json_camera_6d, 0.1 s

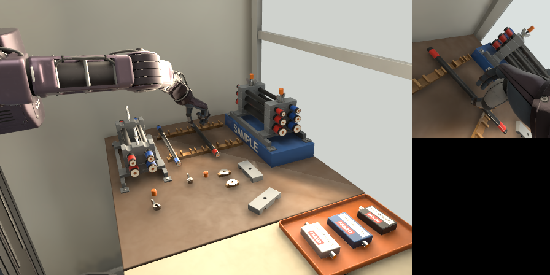R -32 -52 1122, 4 88 47, 86 -27 44, 26, tips 13 20 105, 20 58 105, 5 58 105, -8 34 56, -18 33 50. Base. Camera 529, -7 -89 -44
{"arm": {"position": [-0.032, -0.052, 1.122], "rotation": [-0.513, -0.382, 0.769, 0.857, -0.268, 0.439], "gripper": 0.026, "thumb": [0.013, 0.020, 0.105], "index": [0.020, 0.058, 0.105], "middle": [0.005, 0.058, 0.105], "ring": [-0.008, 0.034, 0.056], "little": [-0.018, 0.033, 0.050]}, "base": [0.000, 0.000, 0.000]}

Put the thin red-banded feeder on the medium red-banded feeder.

{"arm": {"position": [-0.020, -0.046, 1.139], "rotation": [-0.379, -0.393, 0.838, 0.923, -0.219, 0.315], "gripper": 0.026, "thumb": [0.012, 0.020, 0.104], "index": [0.020, 0.059, 0.105], "middle": [0.005, 0.059, 0.105], "ring": [-0.008, 0.034, 0.056], "little": [-0.018, 0.033, 0.051]}, "base": [0.000, 0.000, 0.000]}
